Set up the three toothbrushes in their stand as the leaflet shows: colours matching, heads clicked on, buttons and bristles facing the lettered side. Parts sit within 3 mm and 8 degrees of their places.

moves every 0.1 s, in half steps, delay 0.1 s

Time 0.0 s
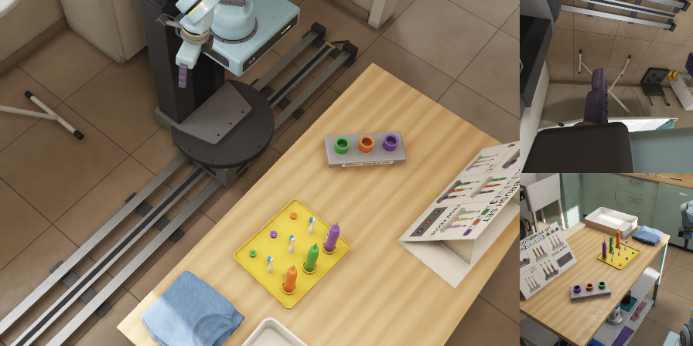C560 R462806504488599493475490404072e482740587

hold
B500497500
B500490500
B500480500
B500470500
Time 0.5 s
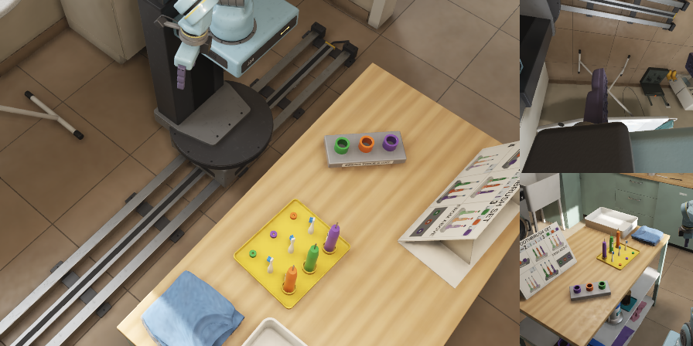C560 R461805502488599493475490404072e481740585

B500461501
B500453501
B500447501
B500441501
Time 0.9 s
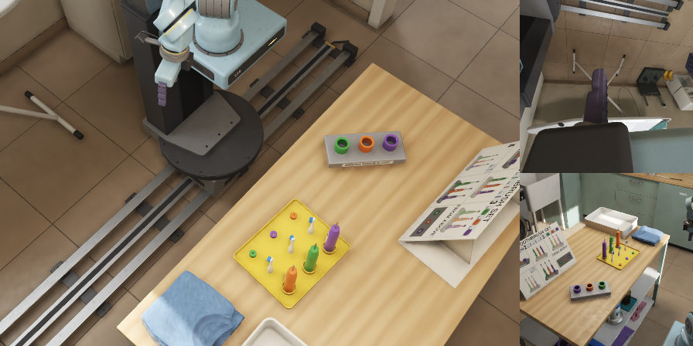C560 R449806488488599493475490404072e471740573

B499438501
B499436500
B500436500
B500437501
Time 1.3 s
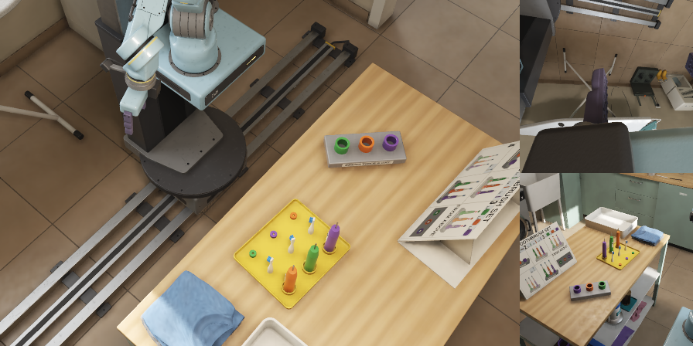C560 R431806466488599493475490404072e454740552

B500439501
B500443501
B499449501
B499455501
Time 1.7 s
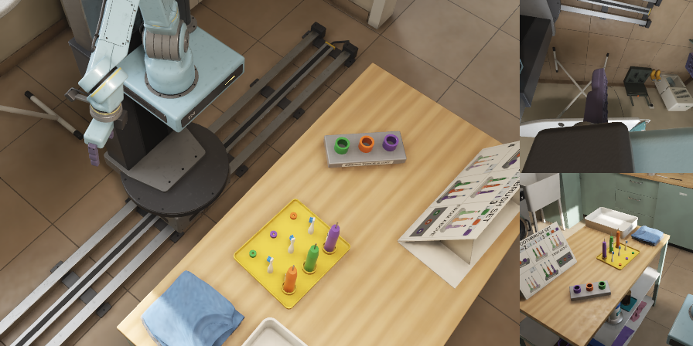C560 R415806445488599493475490404072e437740531

B500464500
B500473500
B500482500
B500492500
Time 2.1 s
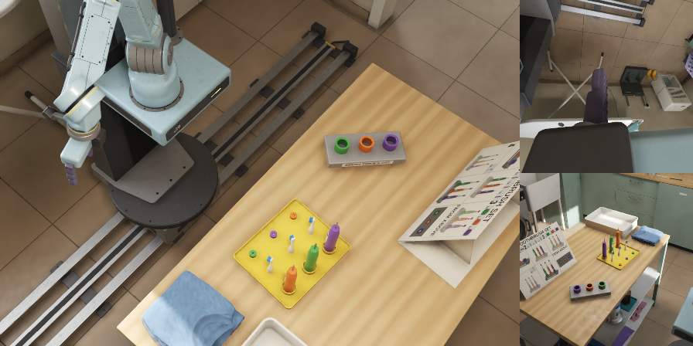C560 R406806434488599493475490404072e426740518

hold
hold
hold
hold
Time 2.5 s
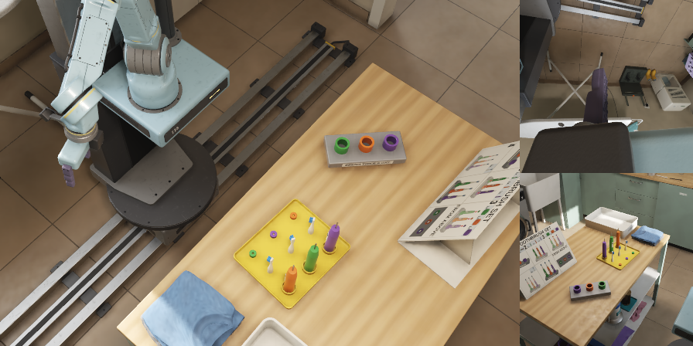C560 R405806433488599493475490404072e425740517

hold
R518506500500502498478
R540514499499504494500
R564522498497504490500
R580530497497506488500
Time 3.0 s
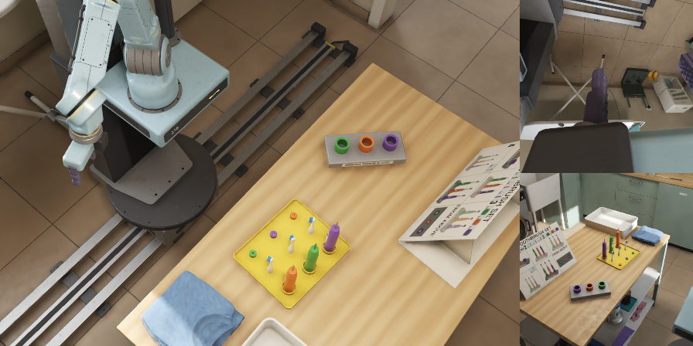C560 R410807433490599493474490404060e425740517

R588534498496508486500
R594536497494508487500
R596534497494506487500
R596534497496506484500
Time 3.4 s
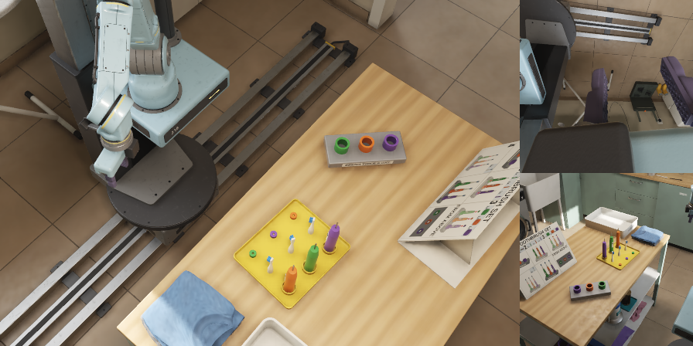C560 R429814432499599490468490406050e428740516

R594534497496508484500
R594534497496508486500
R596534497496508486500
R596534497494508485500
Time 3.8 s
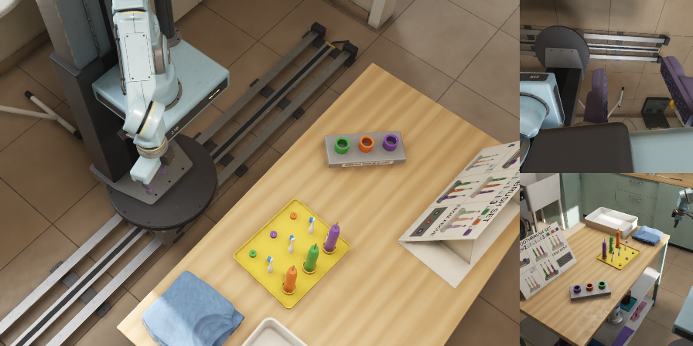C560 R450822431509599487462491408050e432740513

R594532497494508485500
R596534497496508484500
R596536495496508484500
R594534497494506487500
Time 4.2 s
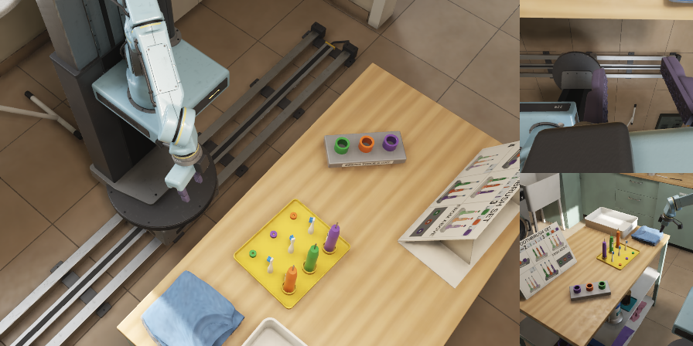C560 R472830430520596482455493411050e436742508

R594532497494506487500
R596532497496508484500
R594534495496508484500
R594534495494508485500
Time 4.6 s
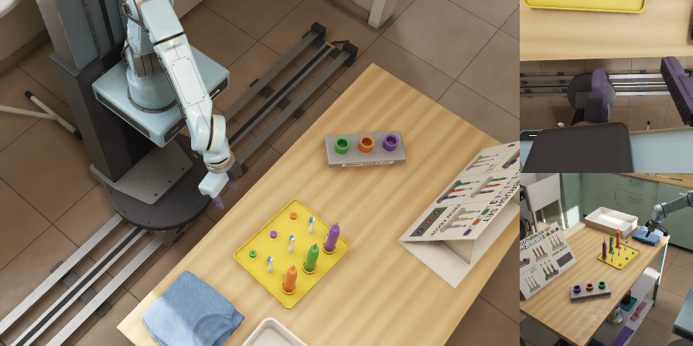C560 R493837430529593478450495414050e444746501

R594536493494508485500
R592538491494508485500
R581542486496508486500
R569544484497506490500
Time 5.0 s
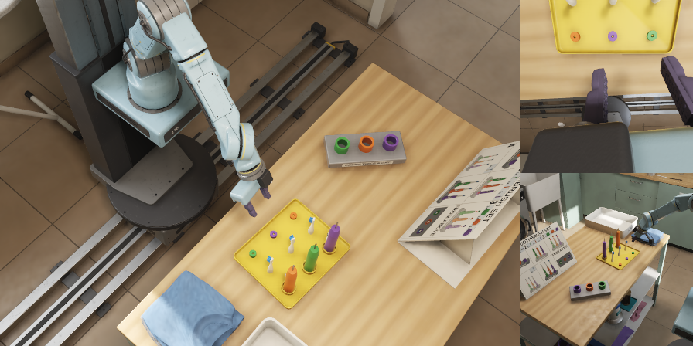C560 R514845428538588473444498417050e454752494

R548540482497504492500
R528528485
R509514491498500498500
hold
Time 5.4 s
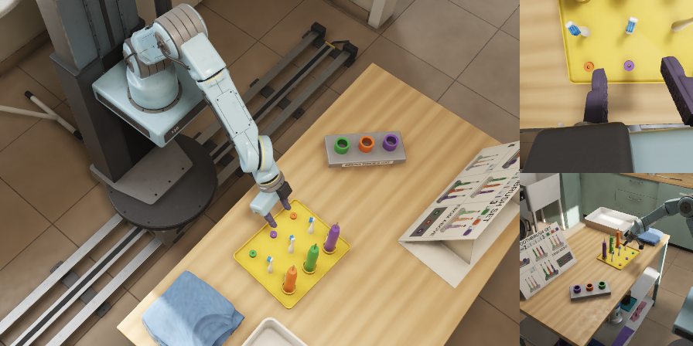C560 R525854425542586470441500419050e461758487

hold
hold
R518502498500512500500
R536506498500524500500
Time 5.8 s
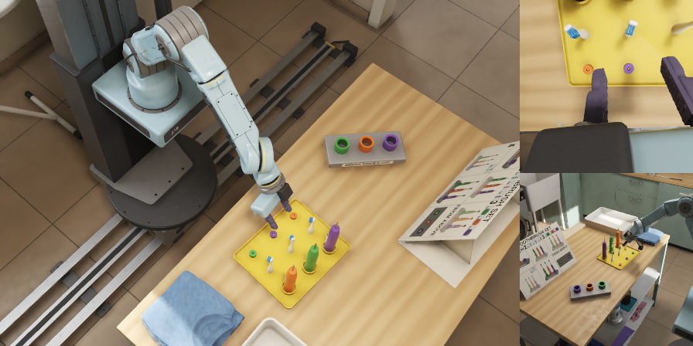C560 R526854425542585470442500419050e461759487

R552508498500534500500
R554508496498540500500e590524546
R560508497498542500500e592532550
R566510494498546500500e601546553
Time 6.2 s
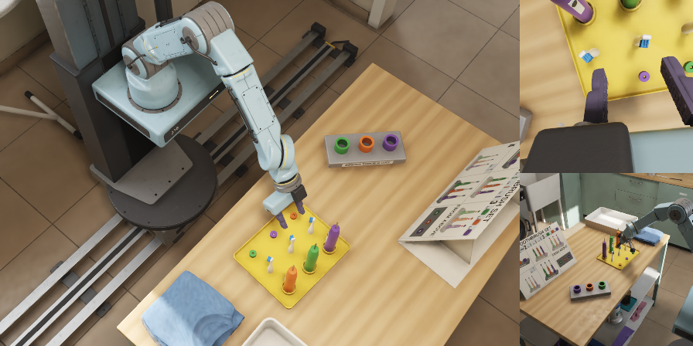C560 R536856424534585460424500435050e478762495

R574510495498550500500e605562556
R576510495496552500500e605576556
R576510495496552500500
R564508498498544500500
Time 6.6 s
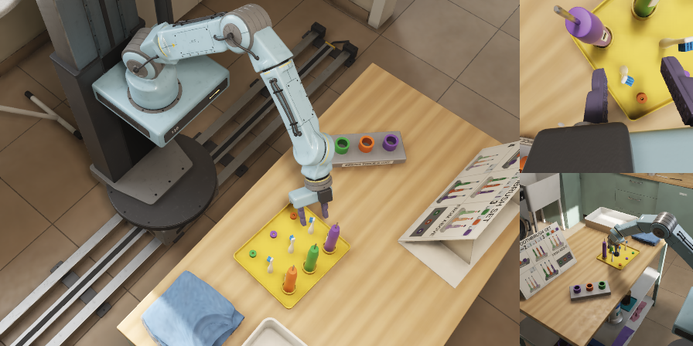C560 R551858423517585450406500467050e500775507

R544506499498530500500
R520502498498516500500
R506502499
hold
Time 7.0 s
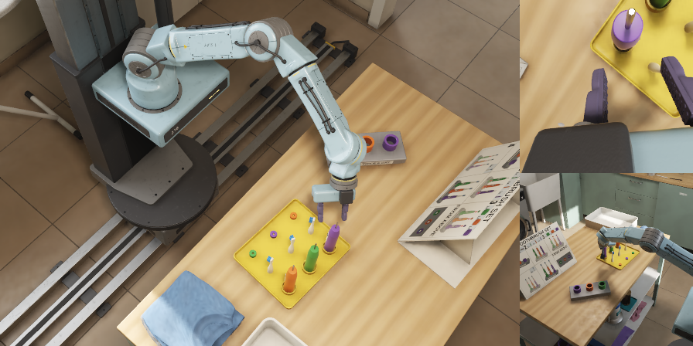C560 R561859423504584446400499491050e511788511

hold
R498508484
R494512466502498500490
R493514457
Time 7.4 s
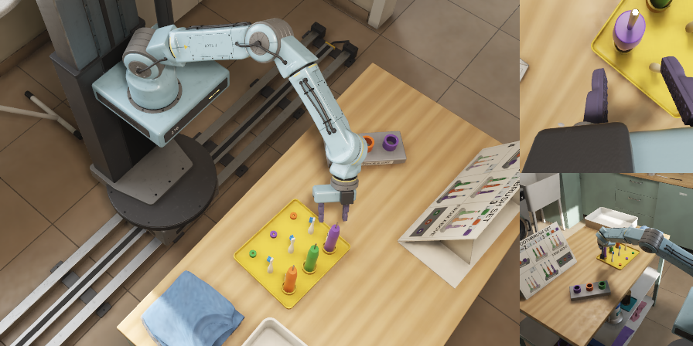C560 R561860421504584446400499491050e512789510

R495512456500500500489
R496508468
R494504485
hold
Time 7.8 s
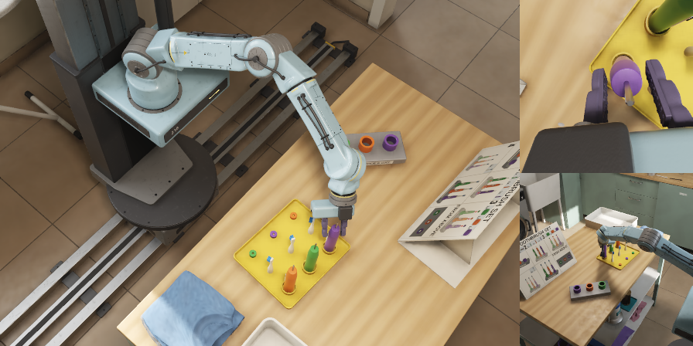C560 R560863413504584446400499490036e511793502

hold
hold
R500500500500500498464
hold
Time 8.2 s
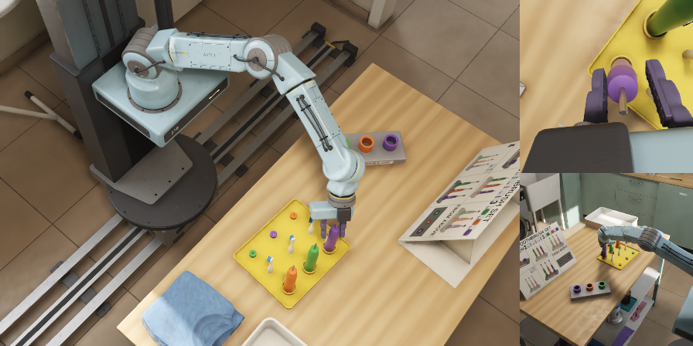C560 R559863412505584446400499490036e511793502

R500500500500500500500
hold
hold
hold
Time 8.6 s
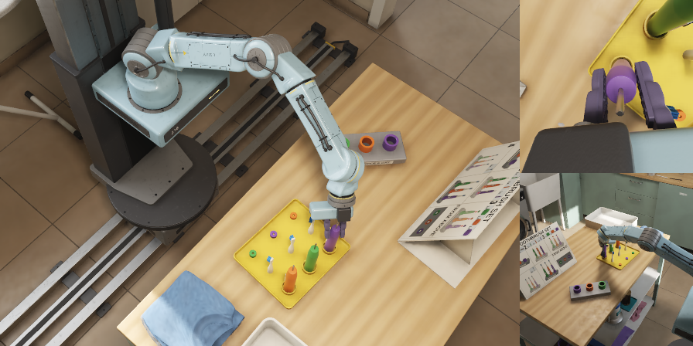C560 R559863412505584446400499490027e510793502

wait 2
R500490500
R500478500
R500462504
R501456510500496500500
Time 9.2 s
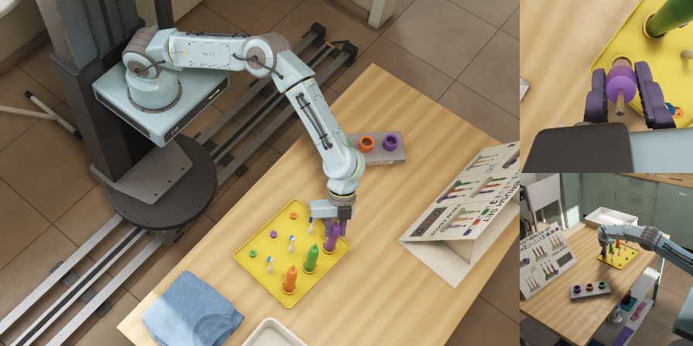C560 R559859412505584446400500490026e510792502

R506466532500476500500
R510480553500456500500
R512484567500446500500
R513488573500442500500
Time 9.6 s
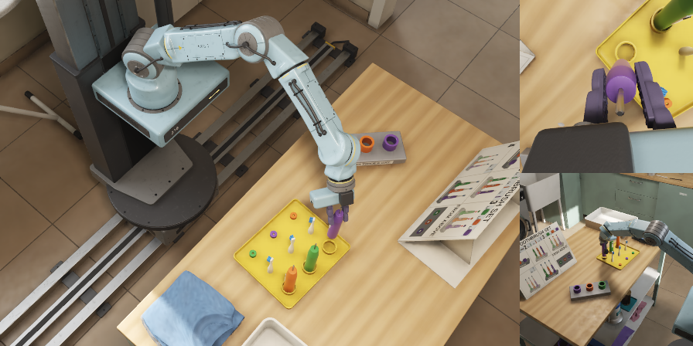C560 R561853421517584449405500468026e505782506

R513488577500440500500
R513488577500442500500
R513488577500442500500
R513490577502442500500
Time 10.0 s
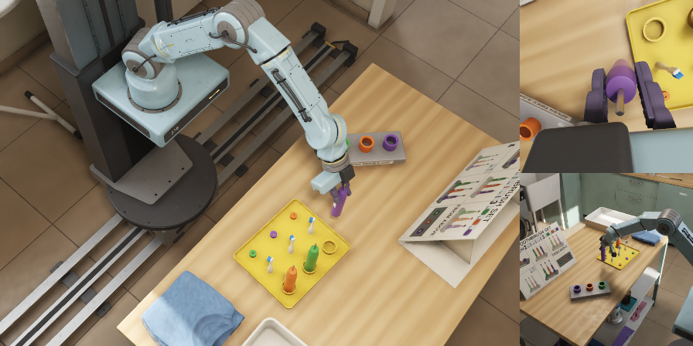C560 R564851438537584461429499430026e493769506

R511490577502442500500
R511490577502442500500
R511488577502442500500
R509490577502442500500
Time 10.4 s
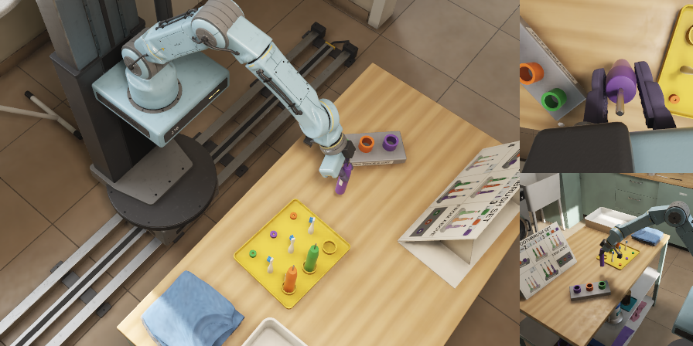C560 R567848455551584481466499406026e481762499

R509490579502442500500
R509490577502442500500
R506490572502446500500
R506492566502450500500
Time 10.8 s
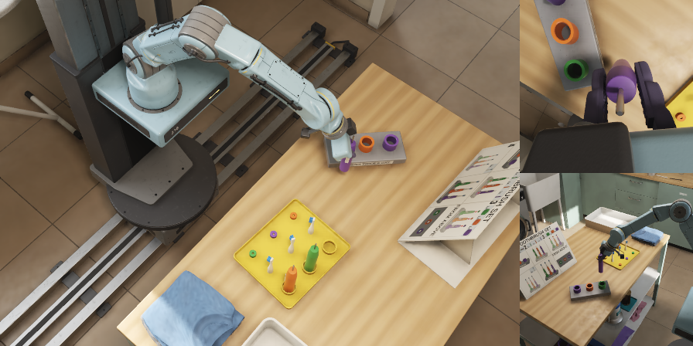C560 R569846472554584505510499400026e474762492

R504496550502462500500
R504496532502476500500
R500498514500488500500
R500500504
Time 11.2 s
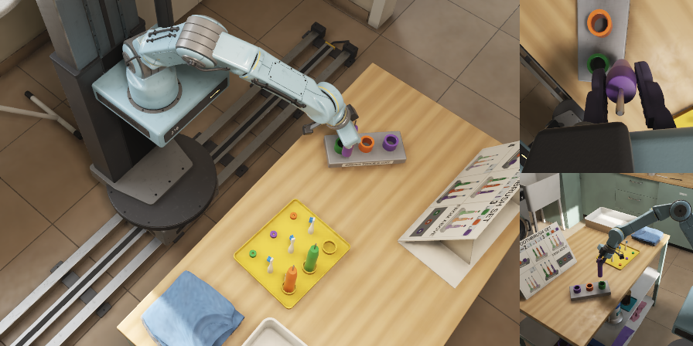C560 R570844482551584518534500406026e472764487

hold
hold
R517500506
R536498516
R559496525
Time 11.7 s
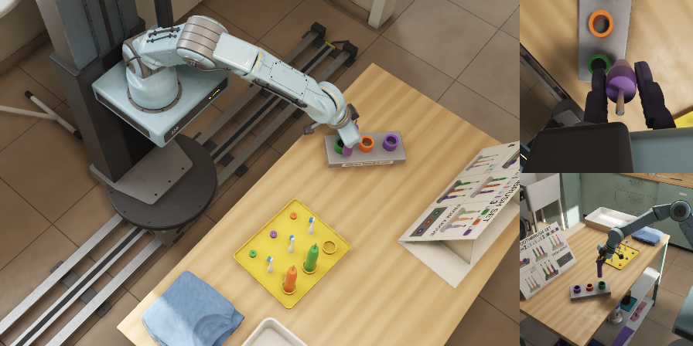C560 R572844483551584519535500406026e474765487

R576494531
R585496536
R589496538
R583500535
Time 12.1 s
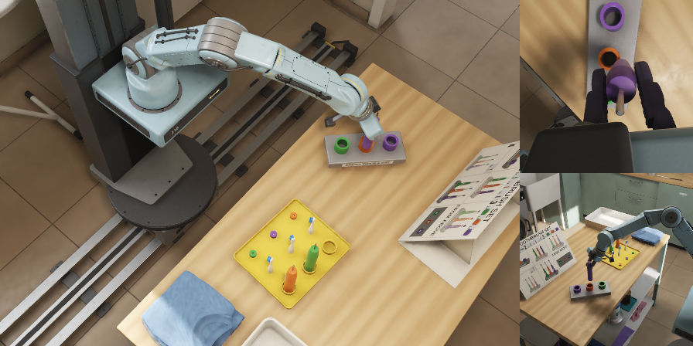C560 R587844489551584519535500406026e486771492

R574506530
R553514520
R529518511
R510512503
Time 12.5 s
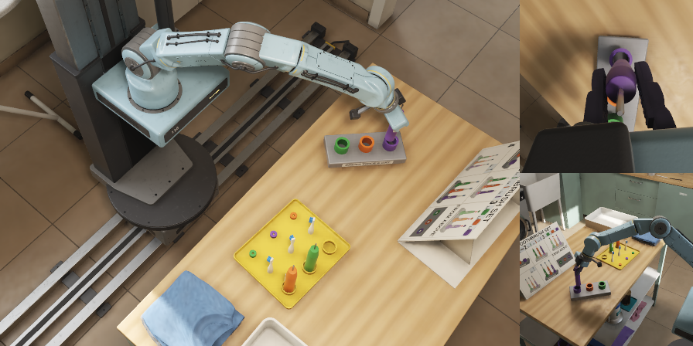C560 R603845496551584519535500406026e499780498

hold
hold
R500500500
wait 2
R500500500
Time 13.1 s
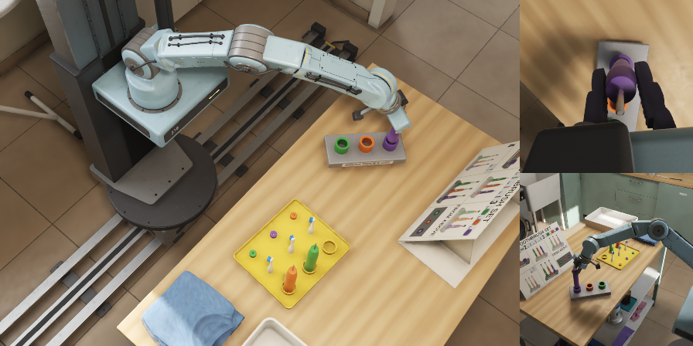C560 R605847496551584518535500406026e501782498

R500504500
R500508500500498500500
R500512500
R500512500
R500510500
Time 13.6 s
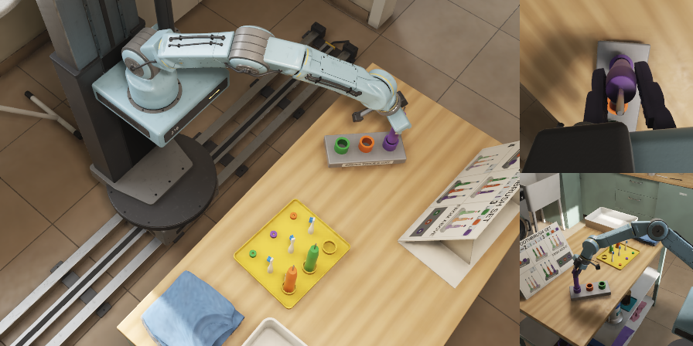C560 R605849496551584519535500406026e501783497

R500510500
R498510500
R498510500
R500510498
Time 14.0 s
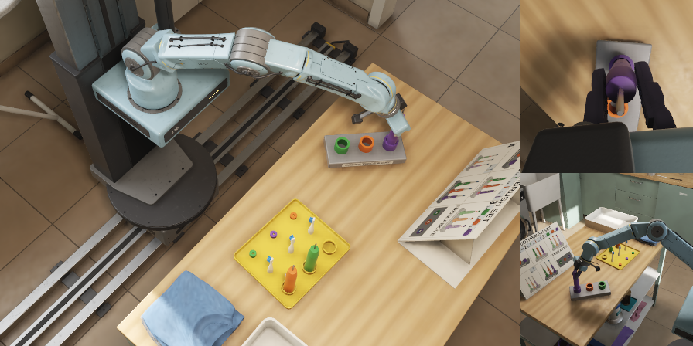C560 R605851496551584519535500407026e501783497

R502512498
R500510500
R500510500
R500512500
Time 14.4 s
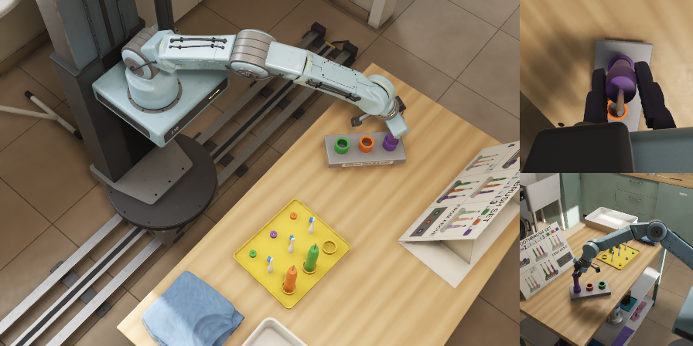C560 R605854496551584519535500407026e502784496

R500512500
hold
hold
hold
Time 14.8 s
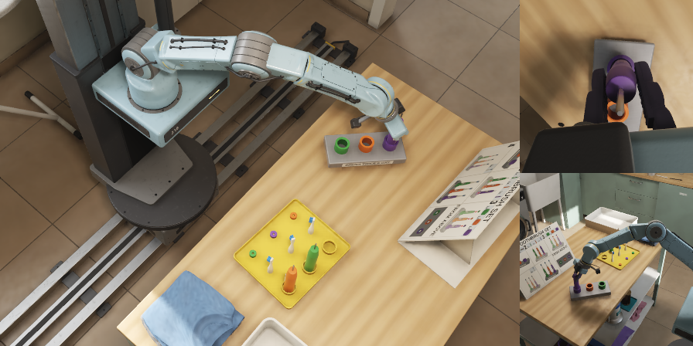C560 R605856496551584519535500406026e502785496

R500500500500500500516
hold
hold
hold
hold
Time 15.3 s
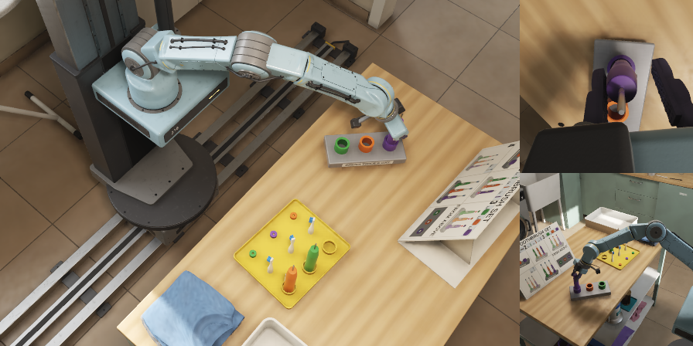C560 R605856496551584519535500406043e502785496

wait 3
R481500492500504500500
R461500480500508500500
R441500459500516500500
R429502442500522500500
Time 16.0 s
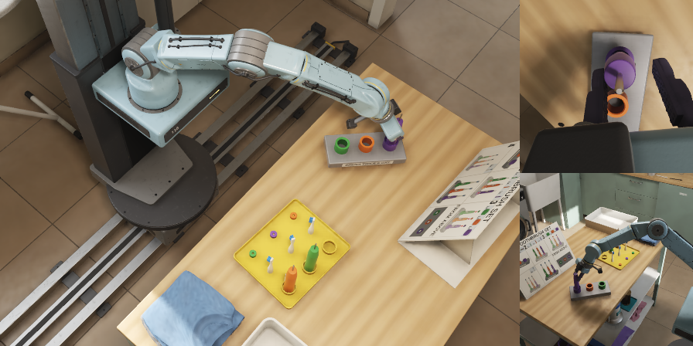C560 R600856494551584517533500405043e499782495

R419502431500524500500
R419502429500524502500
R421504427500528502500
R422502423500534500507
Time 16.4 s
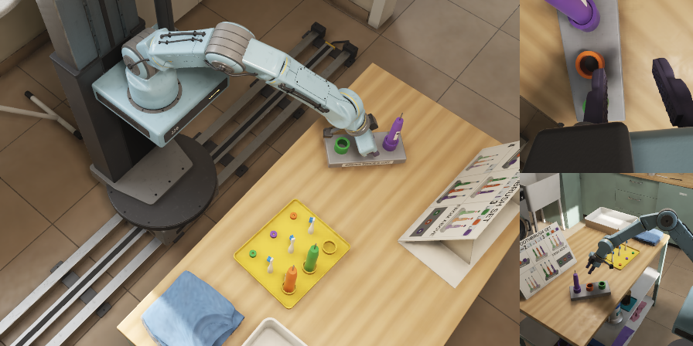C560 R584856480554584508516500401043e487772490

R426500418500540500500
R430502416500548502500
R431500413500550502500
R431498413498550500500
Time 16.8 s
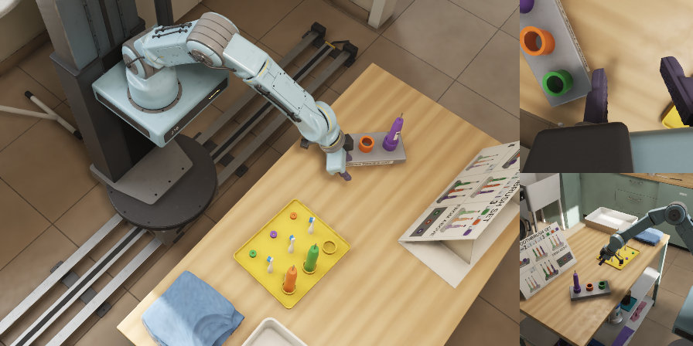C560 R567857462553584492485500401050e478765491

R431500411498550500500
R433500413500550502500
R433500411500550502500
R433500413500550500500
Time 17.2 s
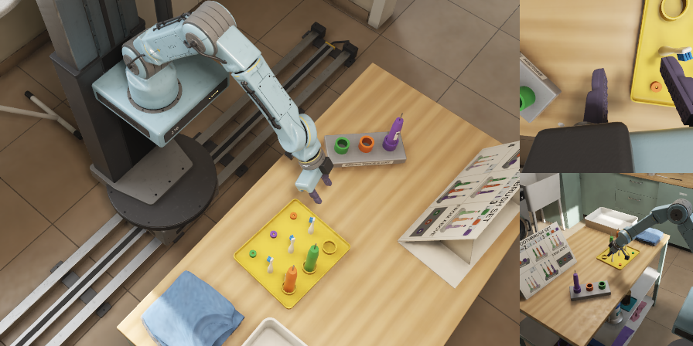C560 R551857443546584472448500414050e476762495

R435500411498552500500
R441502406498554502500
R456506402500554502500
R470508397500554500500
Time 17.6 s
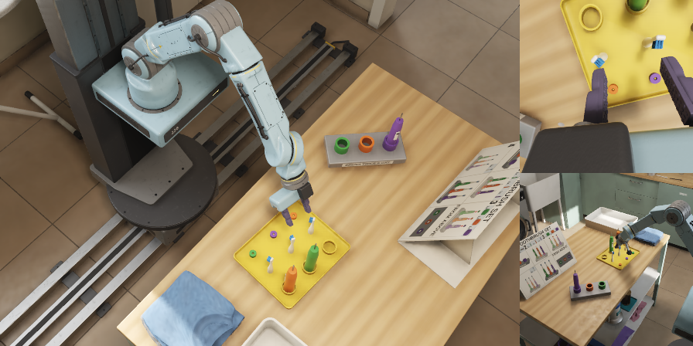C560 R537857423531584456419500441050e481763497

R486510397500552500500
R499512405500548502500
R508512429498536502500
R509508455498522500500
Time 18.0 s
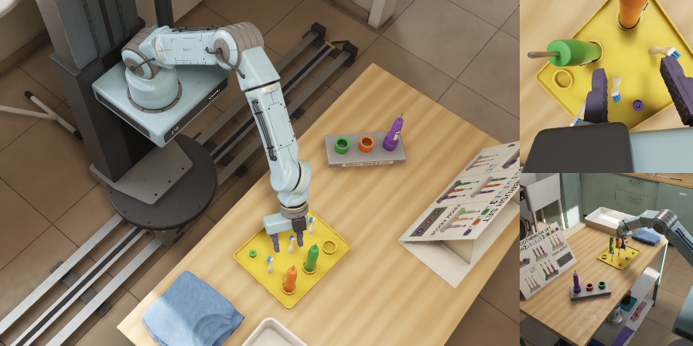C560 R532859401512585448403500476050e494777493

R506502479500510500500
R501500494500504500500
R500502500
hold
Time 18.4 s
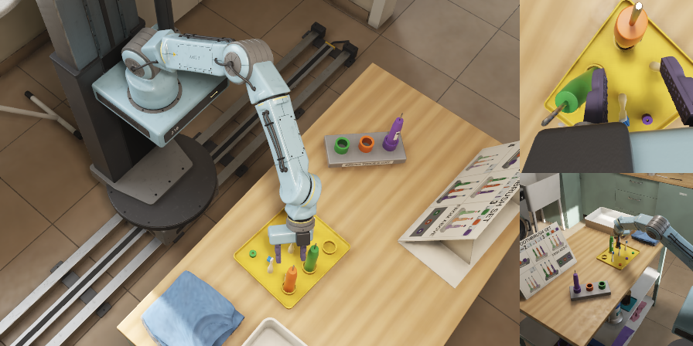C560 R533860395506585447401499487050e498785491

R500502496
R496506482
R494512466500500500491
R495514456
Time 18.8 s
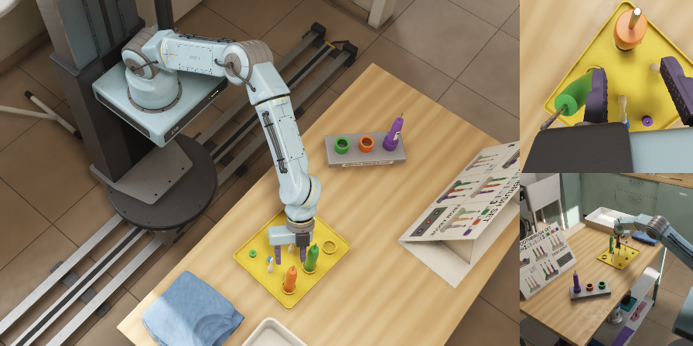C560 R533860393506584447401499487050e498786489

R497512456500500500487
R496506470
R496504484
hold
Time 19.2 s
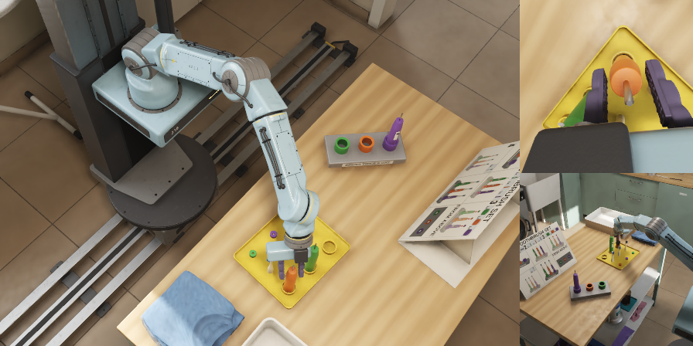C560 R532863385506585447401499487036e497792482

hold
R500500500500500500464
hold
hold
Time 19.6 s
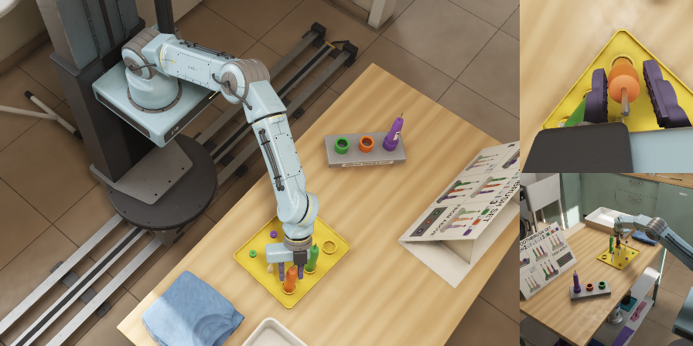C560 R532863384506585447401499487030e496792482

hold
hold
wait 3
R500500502
hold
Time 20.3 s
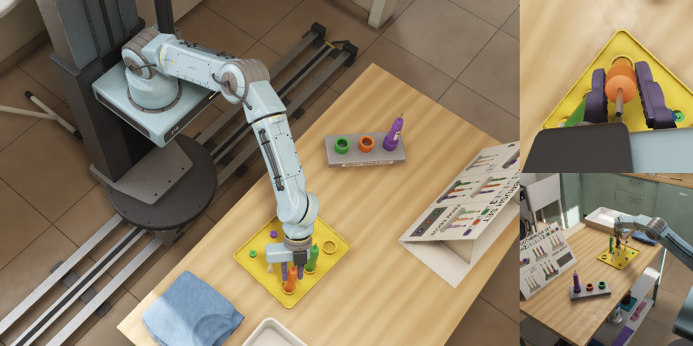C560 R531863384506585447401499487027e496792482

hold
hold
R500490500
R500476500
R500462502
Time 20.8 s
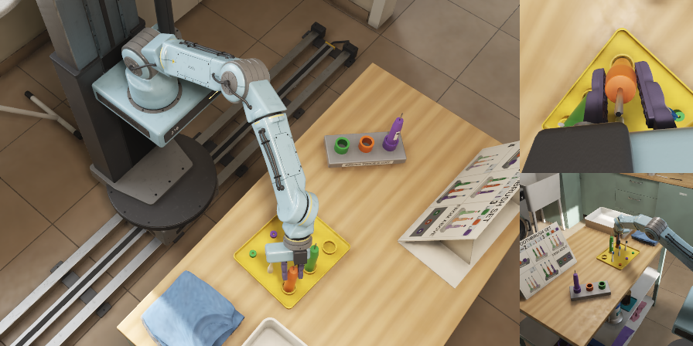C560 R532862384506585447401499487027e496792482

R501452508498498500500
R506440532500488500500
R509432557500478500500
R513430573500474500500
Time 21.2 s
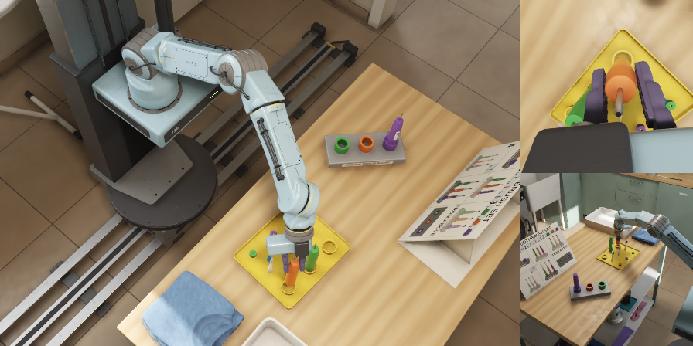C560 R532852387508584447401499484027e494785485

R518438581500472500500
R526452584500464500500
R534466587500454500500
R545480589502448500500
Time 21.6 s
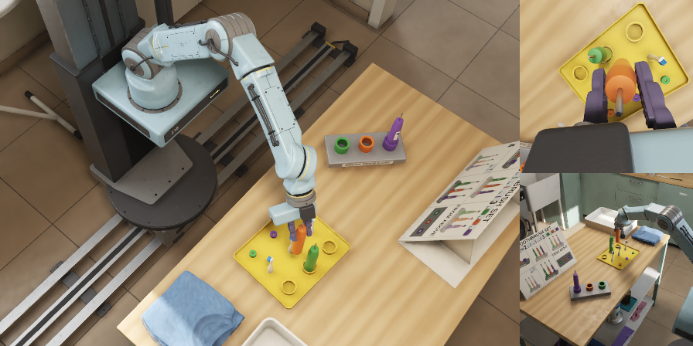C560 R536838404521584450408499461027e486768497

R549488595502444500500
R552492597500444500500
R554494596500446500500
R554496596502446500500
